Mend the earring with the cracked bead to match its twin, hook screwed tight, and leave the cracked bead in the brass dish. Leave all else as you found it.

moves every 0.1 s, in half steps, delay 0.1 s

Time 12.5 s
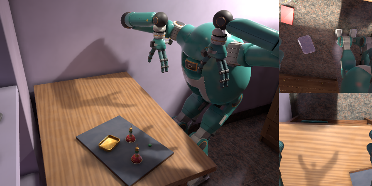C530 R532622542501600500548500413126t500425646i512574647m488574647e491579603 L583607476501600500452500588126t500575645i512426647m488426647e647570445

hold
B505500500
B517500500
B533500499
B546500499
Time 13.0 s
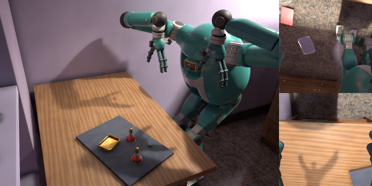C530 R529622540500600500548500413126t500425646i512574647m488574647e488579601 L580607474500600500452500588126t500575645i512426647m488426647e645570443

B553500499
B552500499
B544500499
B531500499
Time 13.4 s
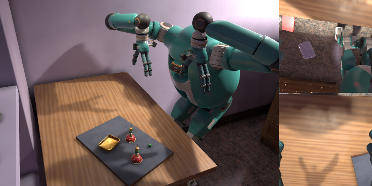C530 R508622529501600500548500412126t500425646i512574647m488574647e470579591 L559607462501600500452500588126t500575645i512426647m488426647e626570433

B515500500
hold
hold
hold
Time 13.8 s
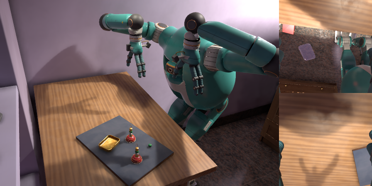C530 R503622526501600500548500412126t500425646i512574647m488574647e462579587 L554607460501600500452500588126t500575645i512426647m488426647e618570429

hold
hold
hold
hold
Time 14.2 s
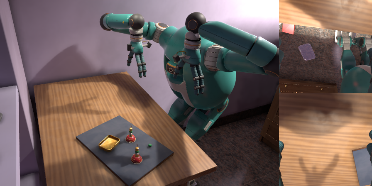C530 R503622526501600500548500412126t500425646i512574647m488574647e463579587 L554607460501600500452500588126t500575645i512426647m488426647e619570429

hold
hold
hold
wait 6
R501504492497508496500t500506500i500494500m500494500 Lt500493500i500507500m500507500
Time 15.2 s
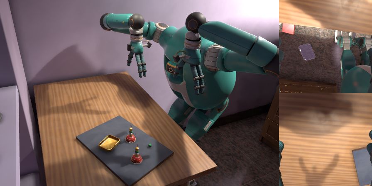C530 R503622526501600500548500412126t500425646i512574647m488574647e463579587 L555607460501600500452500588126t500575645i512426647m488426647e618570429

R499506482495516493500t500512500i500488500m500488500 Lt500488500i500512500m500512500
R500510474494522489500t500511500i500489500m500489500 Lt500489500i500511500m500511500
R501510469492528487500t500509499i500490499m500490499 Lt500491500i500511500m500511500
R500512465492532487500t500507500i500490500m500490500 Lt500493500i500511500m500511500
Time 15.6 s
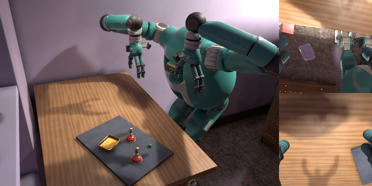C530 R504623523506600497539495408110t500436646i512563647m488563647e462581587 L555607460501600500452500588110t500564646i512437647m488437647e618570429

R500512465489532486500t500506500i500489500m500489500 Lt500494500i500511500m500511500
R500512465489532486500t500506500i500488500m500488500 Lt500494500i500511500m500511500
R500512465489532486500t500507500i500489500m500489500 Lt500494500i500511497m500511497
R500512465491532485500t500507500i500489500m500489500 Lt500493499i500511492m500511492
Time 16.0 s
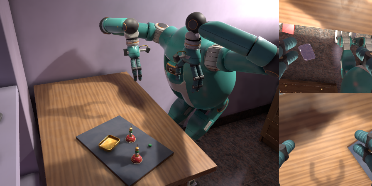C530 R504626515514598488514486402089t500444646i512550647m488550647e462584587 L555607460501600500452500588089t500556646i512450647m488450647e618570429

R500512465491532485500t500508500i500495500m500495500 L498502498t500492499i500512486m500512486
R502512465489532486500t500508500i500495500m500495500 L493504497t500491497i500512487m500512487
R502512465489532486500t500509500 L487506496t500491494i500511492m500511492
R500512465489532486500t500498500i500499500m500499500e498512502 L483508495500502500500t500491490i500511497m500511497
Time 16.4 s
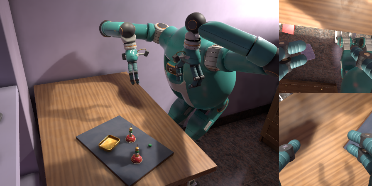C530 R504629507521595477488480403070t500453646i512541647m488541647e461589587 L554607460501600500452500588062t500546645i512467634m488467634e618570429

R500512465489532486500t500502499i500495499m500495499 L479510494t500487487i500510499m500510499
R500512465489532486500t500503500i500499500m500499500 L474514490500502500500t500489490i500506499m500506499
R502512465491532485500 L468516489t500492495i500505500m500505500
R502512465491532485500t500501500i500499500m500499500 L465518488500502500500t500495498i500504500m500504500
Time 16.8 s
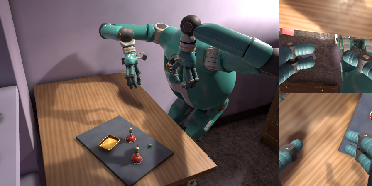C530 R505631499524590465463475411063t500457645i512537646m488537646e461592587 L549610458501600500453500588036t500531631i512478631m488478631e614571428

R502512465489532486500t500505499i500495499m500495499 L463520488500504502500t500495500
R502512467489532486500t500502500i500501500m500501500 L463520488t500494500i500502500m500502500
R502512467489532486500i500502500m500502500 L463520486498502500500t500493500
R502512465489532486500 L463520486498502500500
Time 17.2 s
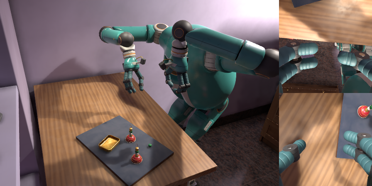C530 R505634491524585453439476424057t500461645i512535646m488535646e461596586 L542614455501600500455500589025t500525630i512482631m488482631e608571426

R502514465489532486500 L463520488500502500500t500500499i500501500m500501500
R504512465490532488500 L463520488500504502500t500499499i500503499m500503499
R504512465492532487500e504514487 L463522488i500501500m500501500
R504514467489532486500e506516485 L463522488500502500500t500496499i500502499m500502499
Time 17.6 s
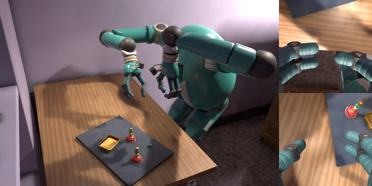C530 R506636483520579442421478443060t500461646i512538646m488538646e461601584 L533618453500600500457500590020t500521629i512483631m488483631e602572425

R504514467487534486500 L463522488500502500500t500498501i500499500m500499500e471502499
R504514467490534490500 L463524488
R504512467488534492500 L465522488498502502500
R507516468488534492500 L465524488498504500500
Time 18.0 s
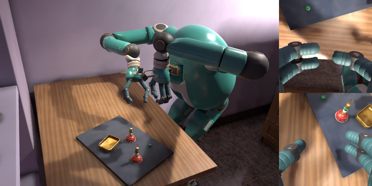C530 R507639476512573433407484466060t500461646i512538646m488538646e463605580 L525623450500600500458500591017t500518629i512484630m488484630e595573425

R507516470486534492500 L465524488500504500500
R507516472485534494500 L466524490
R510514474486534498500 L466524490500502500500
R512514474486534500500e529536458 L465524488
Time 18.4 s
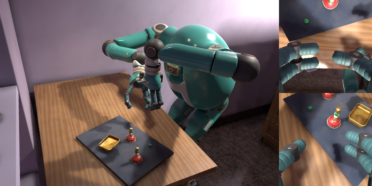C530 R508642469497566425401487492060t500461646i512538646m488538646e467614573 L518629447501600500460500592018t500518630i512483630m488483630e589575425

R514516473486534500500e533534456 L465526488498502502500
R512518478486534502500e539536455 L465526488498504502500
R513516480485534507500 L466524490
R515516481485534509500e553548454 L466524490500502500500
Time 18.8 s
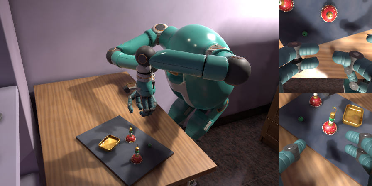C530 R510646463477558422403487519060t500461646i512538646m488538646e474622564 L510634444500600500462500593018t500518630i512483630m488483630e582578425

R517518483486532511500e561558455 L470526489500502500500
R516518485488532512500e566558460 L472522489
R516518487488532514500e571554463 L474520490500502500500
R514520485487532517500e573550467 L479516494
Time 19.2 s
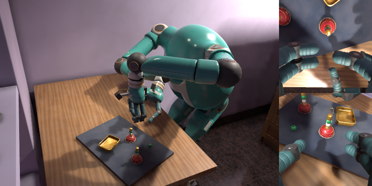C530 R513649460454548425412484544060t500461646i512538646m488538646e487634555 L503640442500600500463500593018t500518630i512483630m488483630e576580426

R511526484489530516500e573546473 L483516495500502500500
R503528483492522512500e560540486 L485510494
R495530483493512507500e542534499 L487508496
R492520489497506505500e521522503 L494506499
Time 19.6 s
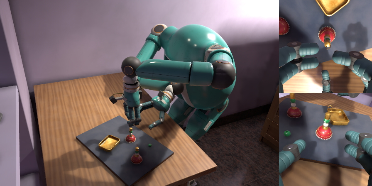C530 R515654456435536433425479563060t500461646i512538646m488538646e502643549 L499643441500600500465500594018t500518630i512483630m488483630e572582426

L498502500
R500500500
hold
R498502498 L500502500
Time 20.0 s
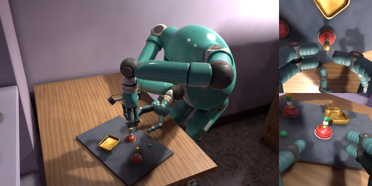C530 R514657455432534435427479565060t500461646i512538646m488538646e505646549 L498643440500600500465500594018t500518630i512483630m488483630e572582426

R485506486e505508505 L503512504
R473508474e511512504 L505520507
R466510467 L503516508
R461510464500498500500
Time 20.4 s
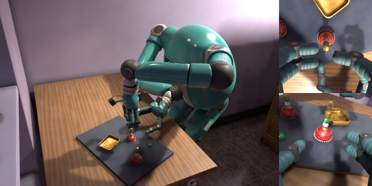C530 R511658452432534435427479565060t500461646i512538646m488538646e506647550 L499646441500600500465500594018t500518630i512483630m488483630e572583426

R464512468 L500500500
R471512473
R478510477
R483508483
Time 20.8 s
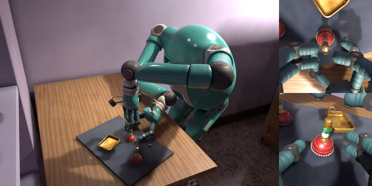C530 R503660445433534434427479564060t500461646i512538646m488538646e506646549 L499646442500600500465500594018t500518630i512483630m488483630e572583426

R490504492
hold
R500500500
hold
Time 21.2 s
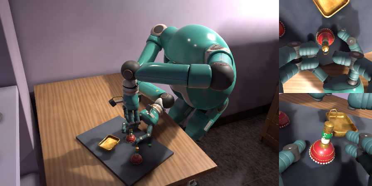C530 R501661443433534434426479564060t500461646i512538646m488538646e507645548 L499646442500600500465500594018t500518630i512483630m488483630e572583426

Rt500510500i500509500m500494500
Rm500495501
Rt500509500i500509500m500495501
Rt500507500i500509500m500495501
Ri500508500m500494500
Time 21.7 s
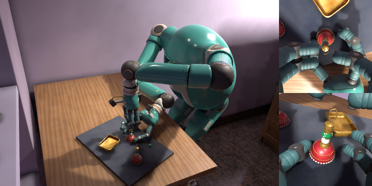C530 R501661443433534434426479564052t500471646i512547646m488533647e507645548 L499646442500600500465500594018t500518630i512483630m488483630e572583426

Ri500507500m500493500
Ri500505500m500493500
Ri500504500m500493500
Rm500494499
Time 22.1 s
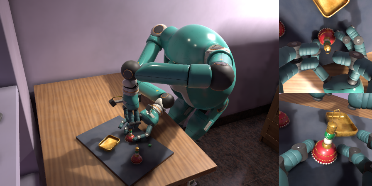C530 R501661443433534434426479564049t500474646i512555647m488525647e507645548 L499646442500600500465500594018t500518630i512483630m488483630e572583426

Rm500493499
Rt500500499m500492498
Rt500501499m500491498
Rt500502498m500491497
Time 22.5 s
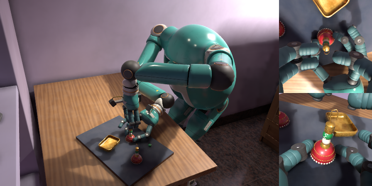C530 R501661443433534434426479564049t500473646i512557647m488521647e507645548 L499646442500600500465500594018t500518630i512483630m488483630e572583426

Rt500504498 L500502500
Rt500506498 L500512500498500502500
Rt500508499 L500522502
L500530502
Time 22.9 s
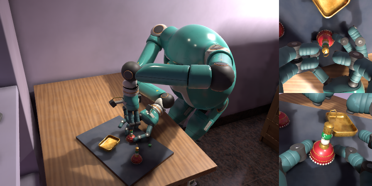C530 R501661443433534434426479564049t500473645i512557647m488519646e507645548 L499648442499600499465500594018t500518630i512483630m488483630e572584426

L500530500
L500528498
L500524500
L500514500
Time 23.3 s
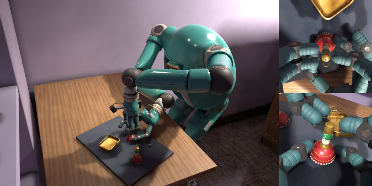C530 R501661443433534434426479564048t500474645i512557647m488520646e507645548 L499654442499600499465500594018t500518630i512483630m488483630e572586426

hold
hold
L498500502t500496500i500504500m500504500
Lt500495500i500505500m500505500
L500500502t500495500
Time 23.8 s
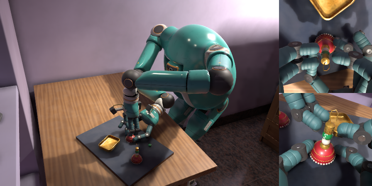C530 R501661443433534434426479564048t500474645i512557647m488520646e507645548 L499655442499600499465500594014t500516630i512485630m488485630e572587426

L500500500500494500500t500496500i500504500m500504500
L502500498500458500500t500501500i500500501m500500501e502492500
Re498494498 L501500496502420500500t500500498i500501499m500501499
L503498495502404500500t500498497i500502498m500503498
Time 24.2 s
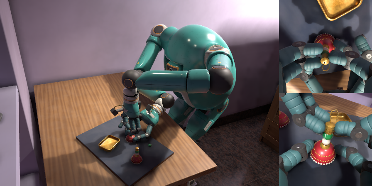C530 R501661443433534434426479564048t500474645i512557647m488521647e506646548 L499655442499600499446500584008t500513630i512488631m488488631e572586426

L504500497500400502500t500495498i500504498m500505498
L506504497500400500500
L506500497502398500500
L506502499502398500500i500502500
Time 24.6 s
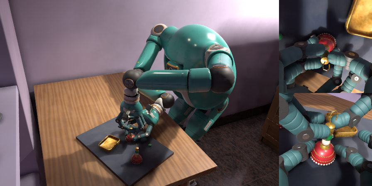C530 R501661443433534434426479564046t500475645i512557647m488520646e506645548 L500655441500600499403500525004t500512628i512492629m488489630e572585426

L506502499500398502500m500505498e506494497
L506502501500400502500t500496498
L506502501502400500500i500501500
L504502501502400500500
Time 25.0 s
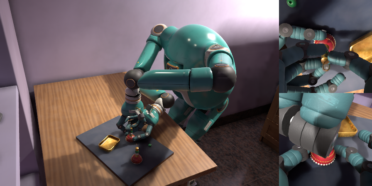C530 R501661443433534434426479564046t500475645i512557647m488520646e506645548 L501655441499600499413499451004t500512629i512493629m488489630e573585425

Re498500500 L505502503500400500500e502490502
L505502503500400502500
L503502504502398502500
L501502506502398500500
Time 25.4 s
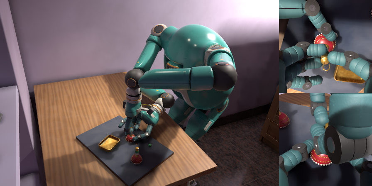C530 R501661443433534434426479564046t500475645i512557647m488520646e506645548 L502655442499600499470499405003t500512628i512494629m488489630e574583425

L501502506502400500500
L499502506500400500500e496494503
L499502504500400500500
L497502505502400502500
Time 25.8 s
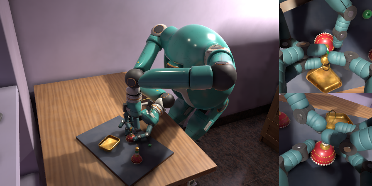C530 R501661443433534434426479564046t500475645i512557647m488520646e506645548 L502655443500600499544499410003t500512628i512494629m488489630e574583426

L497502505502406502500e498492502
L498502502500440500500
L498502502500478500500
hold
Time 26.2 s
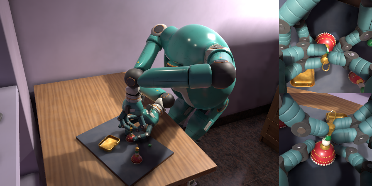C530 R501661443433534434426479564046t500475645i512557647m488520646e506644548 L501655444500600499584500446003t500511628i512494629m488489630e573581426

L500502500
Lt500497499m500504498
Lt500499500m500502500
Lt500501500i500499500m500499500
Lt500502500i500498500m500498500
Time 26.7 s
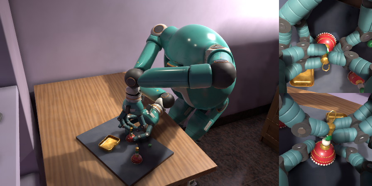C530 R501661443433534434426479564046t500476645i512557647m488520646e506644548 L502655444499600499585500447003t500512628i512494629m488489631e573581426

Lt500504500i500496500m500496500
Lt500505500i500495500m500495500
Li500492501
Lt500503501
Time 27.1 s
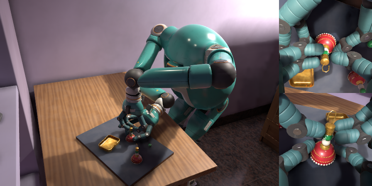C530 R501661443433534434426479564046t500476645i512557647m488520646e506644548 L502655444499600500584500446012t500516628i512489629m488484631e573582426

Li500495502
hold
L500500500500508500500
L502500498500546500500i500499500
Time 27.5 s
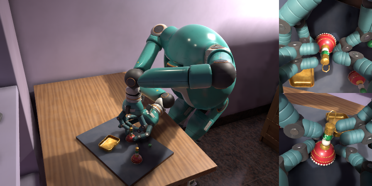C530 R501661443433534434426479564046t500476645i512557647m488520646e506644548 L502655444499600500584500446018t500518629i512484631m488483631e573582426

L503500495500588498500
L503500493498606498500
L501502494498610500500
L501502494500612500500e504500499
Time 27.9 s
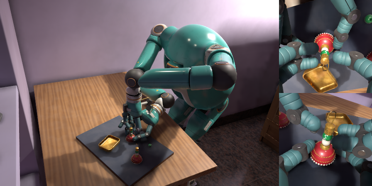C530 R501661443433534434426479564046t500476645i512557647m488520646e506644548 L502655443499600499535500406018t500518629i512483631m488483631e574583426

L499500494498610498500
L497498494498610498500
L497500494498612498500
L497502494500612500500
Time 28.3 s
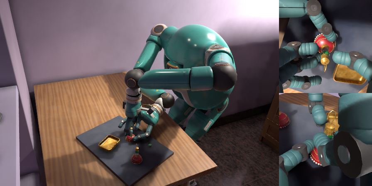C530 R501661443433534434426479564046t500475645i512557647m488520646e506644548 L502655442500600500454499411018t500518629i512483631m488483631e574583426

L495502497500612500500e498504498
L493500497498610500500
L494500499498610498500
L494502499498612498500
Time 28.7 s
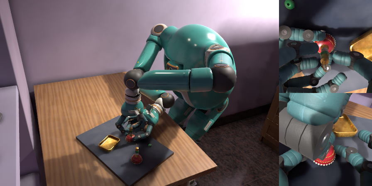C530 R501661443433534434426479564046t500475645i512557647m488520646e506644548 L501655441499600500404499474018t500518629i512483631m488483631e573585425

L494500501500612500500e494500501
L494500501500612500500
L494500503498612500500
L496500503498610498500
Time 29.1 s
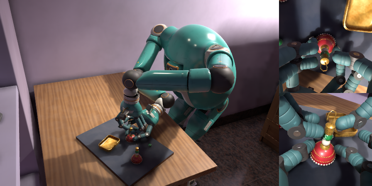C530 R501661443433534434426479564046t500476645i512557647m488520646e506645548 L500655441499600500416500554018t500518629i512483631m488483631e572586426

L497500505498610498500
L497500507500612500500e500500500
L499500506500612500500
L501500504498610500500
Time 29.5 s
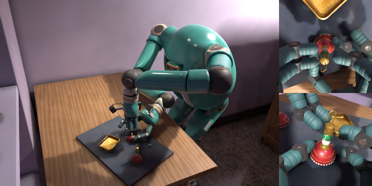C530 R501661443433534434426479564046t500476645i512557647m488520646e506644548 L499655443499600500484500599018t500518629i512483631m488483631e571587426

L501502506498612498500
L503502506498610498500e500498500
L503500506500610498500
L505498503500610500500
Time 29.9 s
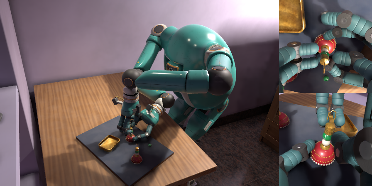C530 R501661443433534434426479564046t500476645i512557647m488520646e506645548 L499655444500600499562501579018t500518629i512483631m488483631e571587426

L504502501500612500500
L506502499498612498500
L504500499498604498500e504496499
L502500500500564500500
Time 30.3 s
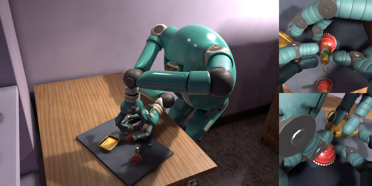C530 R501661443433534434426479564046t500476645i512557647m488520646e506645548 L501655444499600499600501507018t500518629i512483631m488483631e572588425

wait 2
L500500500500500500500
hold
Lt500496500i500504500m500504500
Lt500495500i500505500m500505500
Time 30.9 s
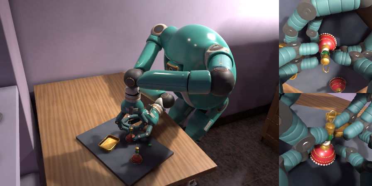C530 R501661443433534434426479564046t500476645i512557647m488520646e506644548 L501655444499600500599501488018t500518629i512483630m488483631e573588425

L502500498t500495500i500505500m500505500
Lt500496500i500505500m500505500
L500500498500492500500t500497500
L496500499500454500500t500501499i500500499m500501499
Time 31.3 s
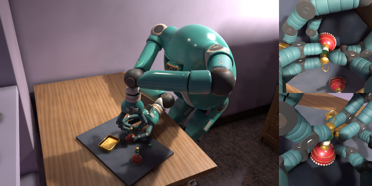C530 R501661443433534434426479564046t500476645i512557647m488520646e506644548 L501655444499600500599501489007t500512630i512489631m488488631e573588425

L496500499502414500500t500500498i500501499m500502498
L494500499502394500500i500500499
L494502499502390500500
L495500497500390502500t500498499i500501499e494490503
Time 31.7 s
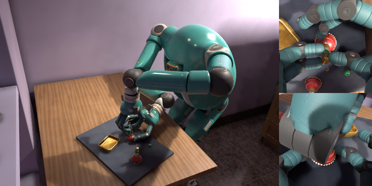C530 R501661443433534434426479564046t500476645i512557647m488520646e506644548 L500655444500600500586500550006t500513628i512490630m488489630e572588425

L497500494500390502500m500502499
L497500494502390502500i500501499
L497502494502388500500t500498499
L499500494500390500500t500496499i500503500m500503499
